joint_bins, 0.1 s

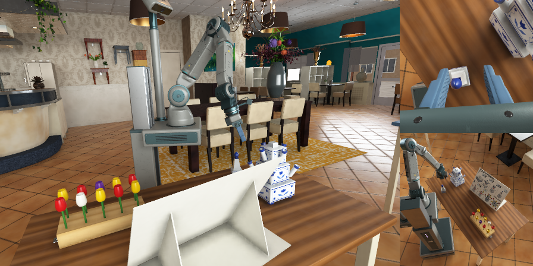R joints -2 30 -51 142 -87 -36 -125, 364 -220 209, 36 -3 -93, -6 -100 1, 45. Torso joints 587. Base. Camera 184 -1215 487, -2 97 -24, 100 1 -4

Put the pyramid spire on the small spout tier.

133 135 132 129 133 122 108 103 128 128 128 128
